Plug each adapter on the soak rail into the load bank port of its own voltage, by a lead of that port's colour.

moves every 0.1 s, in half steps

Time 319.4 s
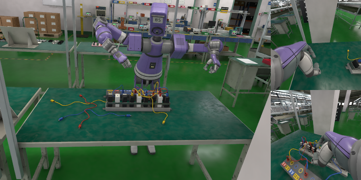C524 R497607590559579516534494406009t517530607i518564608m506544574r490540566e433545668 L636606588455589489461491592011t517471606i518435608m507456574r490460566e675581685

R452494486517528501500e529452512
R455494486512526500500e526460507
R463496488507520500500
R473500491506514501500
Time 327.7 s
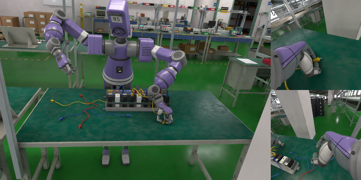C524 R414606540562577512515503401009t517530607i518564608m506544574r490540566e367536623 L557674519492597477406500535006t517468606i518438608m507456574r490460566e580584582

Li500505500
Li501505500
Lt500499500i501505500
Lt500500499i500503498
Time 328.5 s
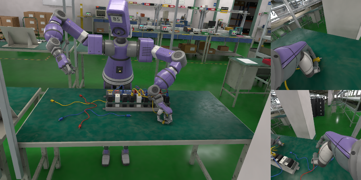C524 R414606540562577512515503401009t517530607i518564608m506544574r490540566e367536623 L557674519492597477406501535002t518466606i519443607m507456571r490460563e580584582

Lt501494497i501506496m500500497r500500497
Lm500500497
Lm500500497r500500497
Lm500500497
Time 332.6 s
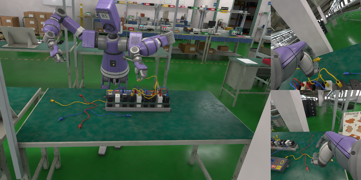C524 R381606596564577502498503400009t517530607i518564608m506544574r490540566e347536686 L513617553509594467459534585002t518466606i519443608m507455563r490457556e562557626

L502502499 B436481467
B438482468
B441482470
B447484473
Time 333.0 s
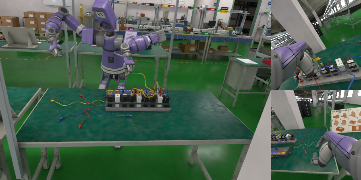C524 R365606633563577495489503401009t517530607i518564608m506544574r490540566e341536725 L493617576506594466468534588002t518466606i519443608m507455563r490457556e548557644

B453486475
B459487478
B467490483
B475492488
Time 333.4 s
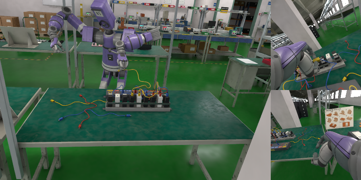C524 R357606658563577491482503402009t517530607i518564608m506544574r490540566e339536751 L480617593503594466474534590002t518466606i519443608m507455563r490457556e540557657

B485495492
hold
hold
hold
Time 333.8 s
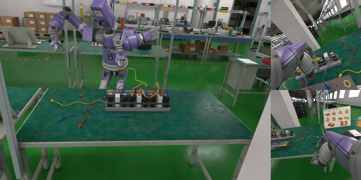C524 R356606663563577490480503402009t517530607i518564608m506544574r490540566e339536757 L478617596503594466475534591002t518466606i519443608m507455563r490457556e538557660

hold
hold
hold
hold
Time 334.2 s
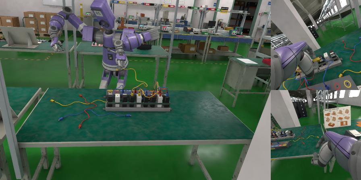C524 R356606663563577490481503402009t517530607i518564608m506544574r490540566e339536757 L478617596503594466475534591002t518466606i519443608m507455563r490457556e539557660

hold
L498496501498504497500
L497490502496510493500
L494486502492516491500
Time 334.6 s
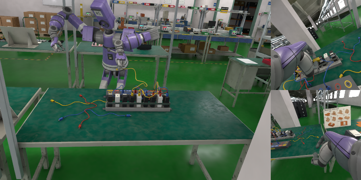C524 R356606663563577490481503402009t517530607i518564608m506544574r490540566e339536757 L478616596504593464479536591002t518466606i519443608m507455563r490457556e539557660

L492486503488522486500
L492486503486524483500
L491484504485526481500
L491488504485528481500
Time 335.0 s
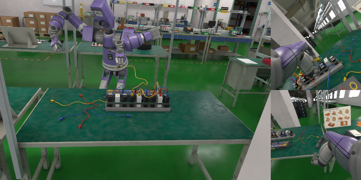C524 R356606663563577490481503402009t517530607i518564608m506544574r490540566e339536757 L476612596508589454501546589002t518466606i519443608m507455563r490457556e541556662

L491490504483526482500
L491494504483526482500
L489496502482526480500
L492500503484524479500
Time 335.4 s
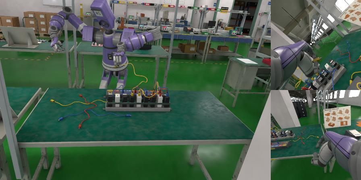C524 R356606663563577490481503402009t517530607i518564608m506544574r490540566e339536757 L474610597510581442525555580002t518466606i519443608m507455563r490457556e544557664

L492502503484524479500
L491502501482524480500
L492506503482524480500
L492508503484524479500
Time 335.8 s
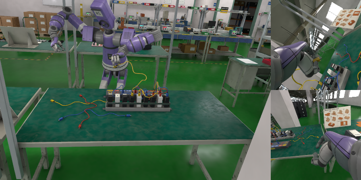C524 R356606663563577490481503402009t517530607i518564608m506544574r490540566e339536757 L472611597510571430548558566002t518466606i519443608m507455563r490457556e546560665

L491508501483524478500
L491510501483522478500
L491512501483522478500
L494516502483522478500
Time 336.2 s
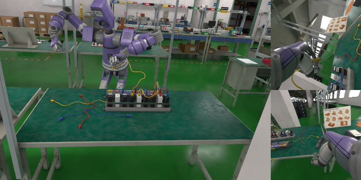C524 R356606663563577490481503402009t517530607i518564608m506544574r490540566e339536757 L470612597508559420568556548002t518466606i519443608m507455563r490457556e547562666

L494518502482522476500
L491520501482520476500
L491520501483520478500
L493522500485520477500
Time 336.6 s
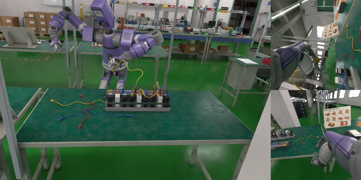C524 R356606663563577490481503402009t517530607i518564608m506544574r490540566e339536757 L468616597504546411583547529002t518466606i519443608m507455563r490457556e548565665

L493526500484520475500
L493530500482520473500
L492532498484520475500
L493536500485520474500
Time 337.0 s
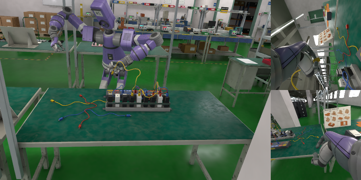C524 R356606663563577490481503402009t517530607i518564608m506544574r490540566e339536757 L466622596498534406594532510002t518466606i519443608m507455563r490457556e547567664

L493540500485518474500
L493548500484518472500
L492554498487516473500
L493566497487514473500e470514469
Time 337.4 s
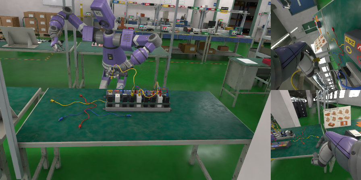C524 R356606663563577490481503402009t517530607i518564608m506544574r490540566e339536757 L464632596491524403599512494002t518466606i519443608m507455563r490457556e543569659

L494572499489514476500e466522467
L496568501492510484500e468528473
L497560499496504491500
L500542500
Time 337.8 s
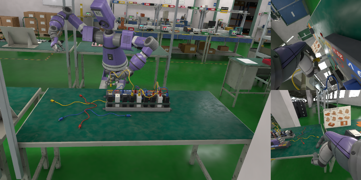C524 R356606663563577490481504402009t517530607i518564608m506544574r490540566e339537757 L463647596487519403599498486002t518466606i519443608m507455563r490457556e536575653

L500524500499500498500
L500512500
L500504500
hold
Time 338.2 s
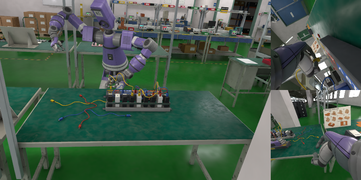C524 R356606663563577490481503402009t517530607i518564608m506544574r490540566e339536757 L463650596487519403599497486002t518466606i519443608m507455563r490457556e535578652

hold
hold
hold
hold
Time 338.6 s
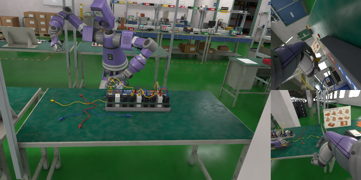C524 R356606663563577490481503402009t517530607i518564608m506544574r490540566e339536757 L463650596487519403599497486002t518466606i519443608m507455563r490457556e535578652

hold
hold
hold
hold
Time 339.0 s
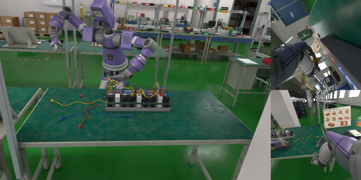C524 R356606663563577490481503402009t517530607i518564608m506544574r490540566e339536757 L463650596487519403599497486002t518466606i519443608m507455563r490457556e535578652

hold
hold
L496512501502502503500
L494524502502502506500
L496522501501502504500
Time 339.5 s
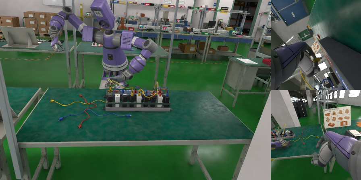C524 R356606663563577490481503402009t517530607i518564608m506544574r490540566e339536757 L462653596486519403599499486002t518466606i519443608m507455563r490457556e534580651

L498514501
L498508501
L498506501
L500506500
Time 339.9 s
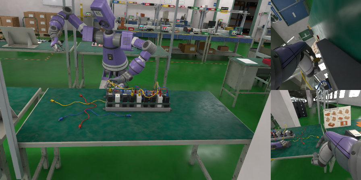C524 R356606663563577490481503402009t517530607i518564608m506544574r490540566e339536757 L462655596485519403599500485002t518466606i519443608m507455563r490457556e534582651

L500506500
L500506500
L501508502t502491496
L503508501t503489494i502511493
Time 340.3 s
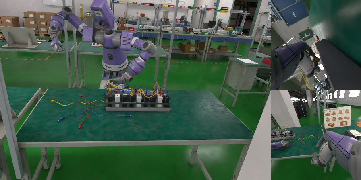C524 R356606663563577490481503402009t517530607i518564608m506544574r490540566e339536757 L462656596485519403599500485002t517466606i519443608m507455563r490457556e533583650

L503508501t503487493i502513492
Lt503485492i502514491
L503506501t503484491i502516489
Lt503482490i502518488
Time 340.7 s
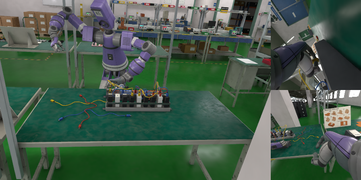C524 R356606663563577490481503402009t517530607i518564608m506544574r490540566e339536757 L462657596485519403599500485002t518466606i518443608m507455563r490457556e533583650

hold
Li504517489
L500506500
hold
